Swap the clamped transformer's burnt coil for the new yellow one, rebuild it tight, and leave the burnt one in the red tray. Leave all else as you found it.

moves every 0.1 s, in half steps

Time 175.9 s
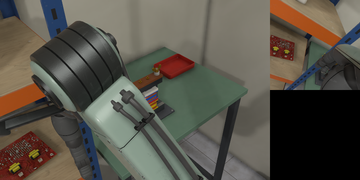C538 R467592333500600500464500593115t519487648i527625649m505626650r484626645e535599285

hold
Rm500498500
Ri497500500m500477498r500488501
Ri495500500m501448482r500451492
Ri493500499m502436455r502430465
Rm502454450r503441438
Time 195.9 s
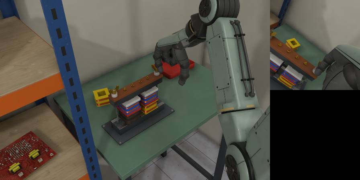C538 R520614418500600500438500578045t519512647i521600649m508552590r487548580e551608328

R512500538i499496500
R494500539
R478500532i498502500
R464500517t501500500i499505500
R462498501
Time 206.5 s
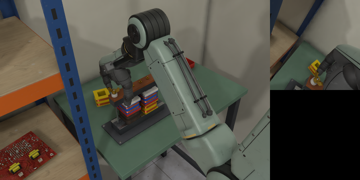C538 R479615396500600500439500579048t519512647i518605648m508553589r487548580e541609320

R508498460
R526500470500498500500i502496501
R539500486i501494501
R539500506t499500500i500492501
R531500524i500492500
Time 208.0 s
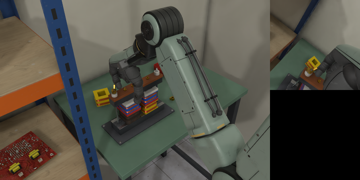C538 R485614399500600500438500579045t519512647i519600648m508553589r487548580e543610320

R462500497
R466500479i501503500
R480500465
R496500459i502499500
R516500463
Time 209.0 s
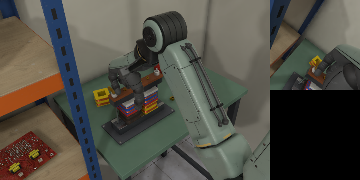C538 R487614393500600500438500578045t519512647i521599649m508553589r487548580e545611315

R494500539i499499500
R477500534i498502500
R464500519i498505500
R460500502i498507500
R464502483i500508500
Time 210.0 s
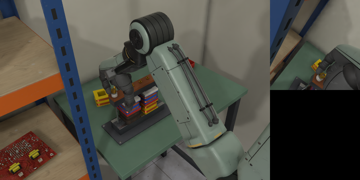C538 R481614390500600500438500579049t519511647i520606648m508553589r487548580e544610315

R539500510t499500500i500493500
R530500526
R515500537i499496500
R498500540
R481500535
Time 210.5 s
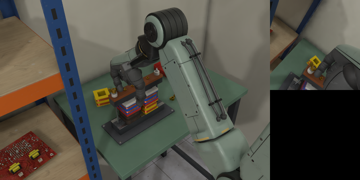C538 R487614396500600500438500578044t518511647i520595648m508553589r487548580e544610318

R466500525i499504500
R459500504i499506501
R461500485t501500500i500508501
R472500469
R487500460i501502500
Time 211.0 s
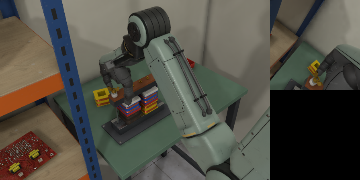C538 R479614396500600500439500579048t519511647i518604649m508553589r487548580e541609320

R508500460i502499500
R527500468
R536498487i501495500
R539500506t499500500i500493500
R531500524t501500500i499493500
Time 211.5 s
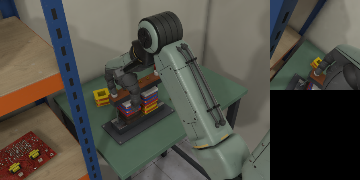C538 R485614391500600500438500578048t519511647i521603649m508553589r487548580e545611314

R519500536i499494500
R498500540t501500500
R482500538i499501500
R468500523t499500500i499504500
R461500505i499503500
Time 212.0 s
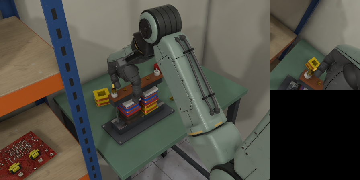C538 R484614399500600500438500579045t520511647i520598649m508553589r487548580e542609321

R468498489i500503500
R480498481
R490500483
R495500485
R498500488
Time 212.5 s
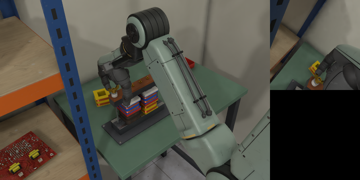C538 R479614396500600500438500579047t519511647i520601649m508553589r487548580e541609320

R499500491
R501500494
hold
R500500500
hold
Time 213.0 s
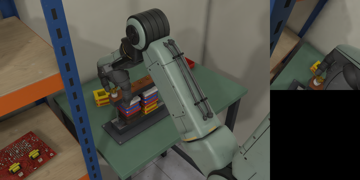C538 R479614394500600500438500579047t519511647i520601649m508553589r487548580e541610319

R499500502t501501499i500498497
R496498514500494500500t500504493i500495491
R494498525500488500500t501508486i501492486
R493498532500486500500t502510483i502492485
R494498534500486500500t502510488i502491491
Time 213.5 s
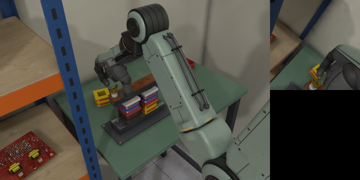C538 R477613400500600500432500573031t521522632i522590632m508553589r487548580e539608323

R493498532500486500500t502510494i502491496
R495498528500488500500t501510499
R495500517501492503500t500507500i500495500
R498504506i500496500
R500506500500500500500t500499500
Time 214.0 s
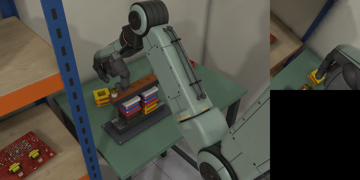C538 R476614405500600500426500567014t522533629i523580630m508553589r487548580e538607328

R501504498t500500499
R501504498t500498500i500499500
R500506500t500501499i500496499m500500498r500500498
R500512500t500500501i500500501m500500501r500501500
R500518500t500503499i500498499m500500499r500500499
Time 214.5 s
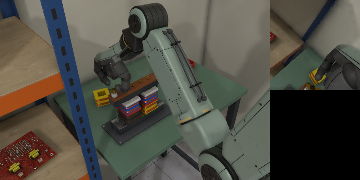C538 R476616405500600500426500568014t522532629i523578631m508552589r487549579e538607328

R500518500t500501500i500499500m500500501r500500501
R500512500t500504500i500495500
R500508500t500504501i500496501
Rt500504500i500495500
R500502500t500503500i501495500
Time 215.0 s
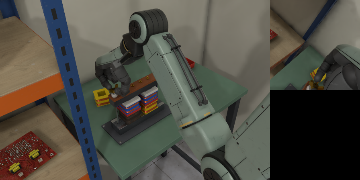C538 R476619405500600500426500568006t522537629i524572631m508552589r487548579e539608326

R500502500t500502500i501495500
Rt500502500i501495500
Rt500499500i500499500
Rt500500499i500499499
Rt500503498i500497498m500500497r500500497
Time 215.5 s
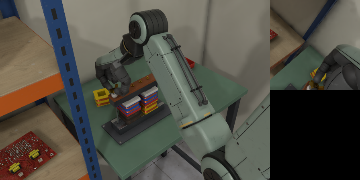C538 R476619405500600500426500568003t522538628i525569631m508553589r487548579e539608326

R502498501t501505497i501495497m500500496r500500496
R502484501t501504498
R503470499t501505499i501494498m500500496r500500497
R516468498500502500500m500500496r500500497
R530476500500504500500m500500496r500500497
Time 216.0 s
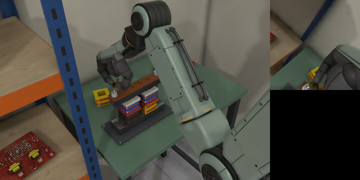C538 R478614405500600500427500568001t522539628i525567630m508553583r487549574e539607328

R542494498500508500500t501506498m500500496r500501497
R551512498500510500500m500500496r500501497
R568526498500512500500
R581534499500514500500m500501497r500501497
R588538498500516500500
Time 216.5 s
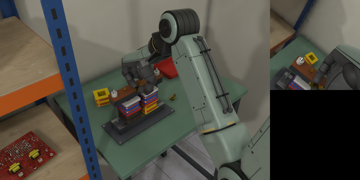C538 R496619404499600500435499576002t522540628i525567631m508553577r487550569e546610320

R590542497499516497500
R584552497499516497500i501494497r500502499
R572564498501516498500
R556578500501512498500
R539588499
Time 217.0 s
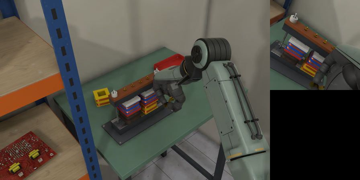C538 R516636404499600499446500584002t522540628i525567631m508554576r486552568e553612305

R524592499
R513590499501502498500
R507574499
R504554500
R502540501
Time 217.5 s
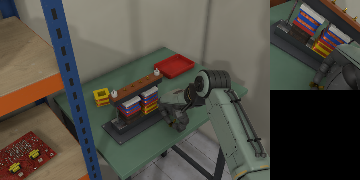C538 R520657404500600499446501584002t522540628i525567631m508554576r486552568e555612298

R500530500t501504498i501496498
R500518500t500501499i500499499
Rt500499500i500501500
R500502500
Rt500499500i500501500
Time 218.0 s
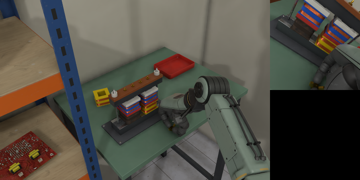C538 R520660404500600500446500584004t522538628i524569631m508554576r486552568e555612297

Ri500501500
R500500500t500497500i499503500
Rt501493501i499509500m500499504r500498503
Rt500493501i499510500m500499508r500497507
Rt500497500i499507500m500498509r500497508
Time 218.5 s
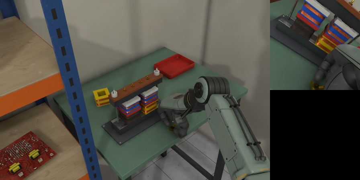C538 R520660404500600500446500584015t522531629i523578631m508552582r487549573e555612297

Rt500501500i500502500m500500507r500499507
R500486500t500500499i500502500m500500505r500499505
R500468500
R500444500t500499500m500500502r500500502
R500424500
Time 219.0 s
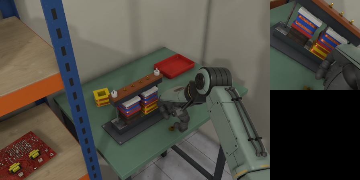C538 R520651404500600500446500584016t522531629i523581631m508552589r487548579e555612298

R497410501
R496404500
R480404500
R461410501
R438424502499496502500
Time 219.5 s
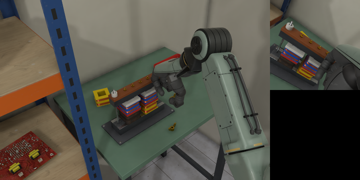C538 R514625404500600501446500584016t522531629i523581631m508552589r487549580e553612307

R423440502499492502500
R412452502498492499500
R408456502500494500500
R410460503499494502500
R417464502499494502500
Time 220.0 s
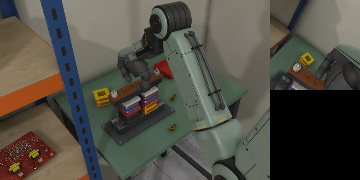C538 R489613404500600500441500581016t522531629i523581631m508552589r487549580e544609322

R430476501500494500500
R445492501
R458514502499496502500
R469532502
R483542499
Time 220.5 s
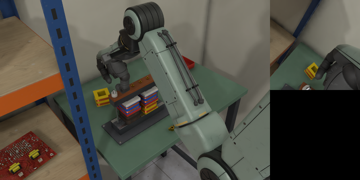C538 R477616405500600499438501579016t522531629i523581631m508552589r487549580e537607326

R494542499t500501500i500499500
R500534500t500504500i500495500
R503524499t500505500
R500514500502500501500i501495500
R500508500i501494500
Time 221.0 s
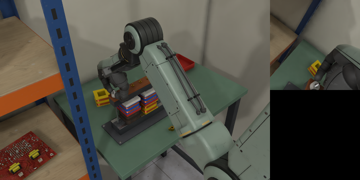C538 R476623405500600500438500579009t522536629i524575631m508552589r487549580e540609322

Rt500502500
Rt500502500i500495500
Rt500501500
Rt500500499i500498499
R500500500t501503498i501496498m500500497r500500497
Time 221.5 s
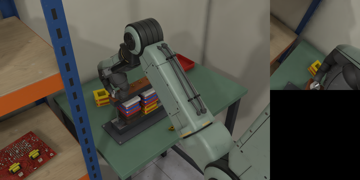C538 R476623405500600500438500579006t522537629i524571631m508552589r487549580e540609322

R500488500t500505497i501495496m500500496r500500496
R500468500i501495497
R502458501t500506498i501494497m500500496r500500497
R506456502i501494498m500500496r500500497
R517454505t501505499m500500496r500500497
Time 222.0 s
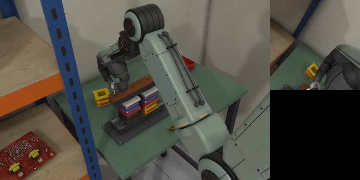C538 R477614405500600500438500579004t522538628i524570630m508552582r487549574e538608326

R533452510m500500496r500501497
R549466517m500500496r500501497
R565488521
R580506525m500501497r500501497
R592516528
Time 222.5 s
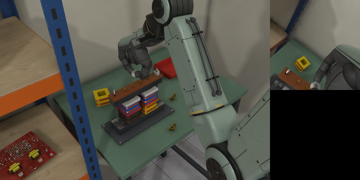C538 R495609410499600500438500579004t523538628i524570631m508553577r487550569e541607329

R600520531
R601520532t500505498m500501499r500501498
R598530531
R591542530
R579560525
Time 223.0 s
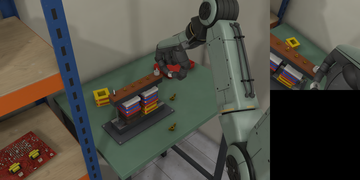C538 R519616418499600500438500579005t522538628i524570631m508554576r486551567e551608328

R565576521
R552592516
R538600512
R531600509
R527598509
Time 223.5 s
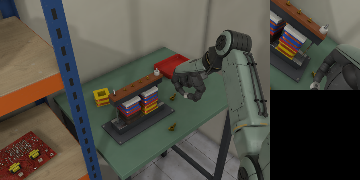C538 R534644423499600499438500579005t522538628i524570631m508554576r486551567e555610320

R523584508
R517566505
R510550502
R504536502
R500522500t500502499i500497499
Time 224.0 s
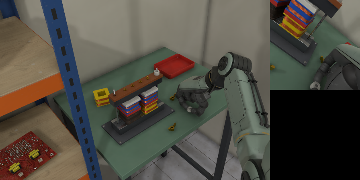C538 R537659424500600500438500579005t522538628i524570631m508554576r486551567e555611318

R498510499t500499500i500501500
hold
R500502500t500499500
Rt500499500i500501500
Rt500498500i500502500
